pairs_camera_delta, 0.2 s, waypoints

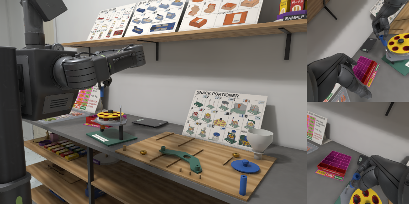R -304 -86 1335, -33 87 37, 63 -9 77, 7, tips 13 24 104, 13 50 105, 6 38 53, -8 36 48, -19 35 43. L -474 -143 1385, -1 99 16, -81 9 -58, 54, tips 13 6 104, 12 -85 105, 5 -36 62, -8 -34 55, -18 -32 50. Base. Camera 420, 1 -99 -16

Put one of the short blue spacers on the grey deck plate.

R: position x=-9 y=+11 z=+10 rotation rx=+0.5 ry=+0.0 rz=+0.1 grip=-7 thumb thumb_x=+1 thumb_y=+9 thumb_z=-2 index index_x=+1 index_y=-8 index_z=-3 middle middle_x=+0 middle_y=+0 middle_z=+0 ring ring_x=+0 ring_y=+0 ring_z=+1 little little_x=+0 little_y=+0 little_z=+0 | L: position x=+0 y=+0 z=+0 rotation rx=+0.1 ry=+0.0 rz=+0.0 grip=+1 thumb thumb_x=+0 thumb_y=+0 thumb_z=+0 index index_x=+0 index_y=+0 index_z=+0 middle middle_x=+0 middle_y=+0 middle_z=-1 ring ring_x=+0 ring_y=+0 ring_z=+0 little little_x=+0 little_y=+0 little_z=+0 | base forward=+0 left=+0 turn_left=+0.0
